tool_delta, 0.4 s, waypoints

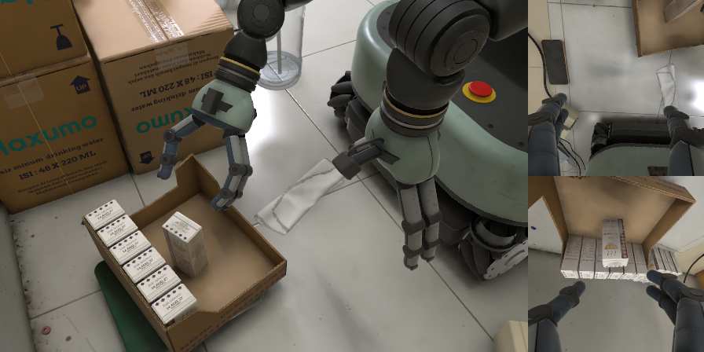R -99 516 416, -38 68 -63, 84 -2 -54, 83, tips 0 -51 145, 12 50 147, -12 50 147. L 141 463 338, 0 100 0, -45 0 89, 126, tips 0 75 145, 12 -74 147, -12 -74 147. Camera 722, 0 77 64, 100 0 0

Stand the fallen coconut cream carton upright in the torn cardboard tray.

R487500472500500500501t500500500i500500500m500500500 L500500501
